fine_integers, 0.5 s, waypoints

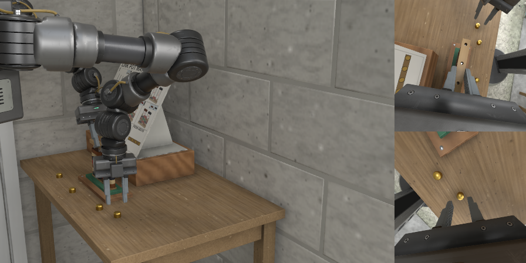R 352 -244 55, 0 0 -100, 77 -64 0, 34. L 492 -63 151, -20 -43 -88, -91 42 0, 19. Camera -582 -1118 589, 81 53 -26, 54 -84 -1
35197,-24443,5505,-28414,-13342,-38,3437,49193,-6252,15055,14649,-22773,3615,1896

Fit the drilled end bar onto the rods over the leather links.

35196,-24432,5523,-28412,-13341,-36,3437,49220,-6278,13253,14651,-22772,3614,888
